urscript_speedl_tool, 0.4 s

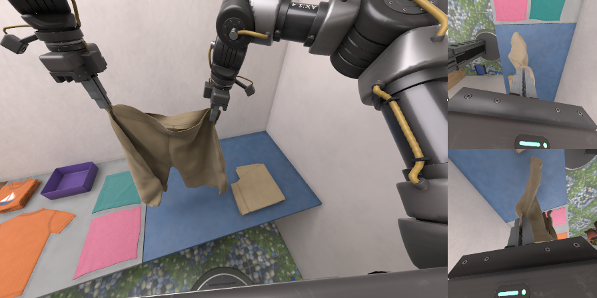R -39 293 442, -26 96 10, 6 12 -99, 3. L -316 196 362, 0 100 0, -4 0 100, 3. Base. Camera 836, 0 72 70, 100 0 0

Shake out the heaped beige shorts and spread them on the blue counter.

speedl(in_tool([0.005, -0.016, -0.129, -0.25, 0.41, -0.36]), a=5) # right
rq_move(255) # right
speedl(in_tool([0.063, -0.020, -0.005, 0.01, 0.01, -0.43]), a=5) # left
rq_move(253) # left
set_base([0.000, 0.000, 0.000])
